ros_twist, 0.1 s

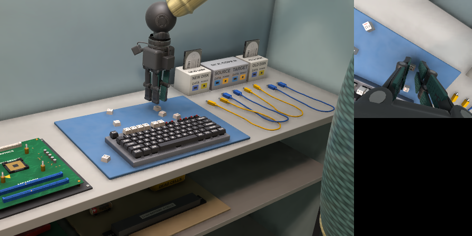R 783 -70 54, -1 0 -100, 4 -100 0, 21. Base. Camera -138 889 616, 59 -68 -43, -73 -68 8

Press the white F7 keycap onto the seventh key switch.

twist: {linear: {x: 0.019, y: -0.017, z: -0.013}, angular: {x: -0.05, y: -0.04, z: -0.22}}
gripper: {position: 0.021}
cmd_vel: {linear: {x: 0.000, y: 0.000}, angular: {z: 0.00}}
